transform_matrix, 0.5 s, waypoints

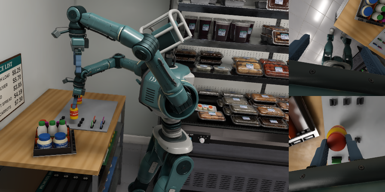R 462 -366 141, 20 -3 -98, -15 -99 0, 37. L 481 124 520, 0 0 -100, 0 -100 0, 110. Base. Camera 573 1338 850, -29 -89 -35, -96 28 7
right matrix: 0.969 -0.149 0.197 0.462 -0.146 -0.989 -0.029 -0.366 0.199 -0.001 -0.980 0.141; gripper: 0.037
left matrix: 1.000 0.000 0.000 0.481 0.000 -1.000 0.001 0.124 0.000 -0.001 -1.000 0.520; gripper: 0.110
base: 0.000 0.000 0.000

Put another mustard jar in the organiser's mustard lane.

right matrix: 0.979 -0.016 0.205 0.572 -0.016 -1.000 -0.002 -0.256 0.205 -0.002 -0.979 0.162; gripper: 0.031
left matrix: 1.000 0.000 0.000 0.481 0.000 -1.000 0.000 0.124 0.000 0.000 -1.000 0.520
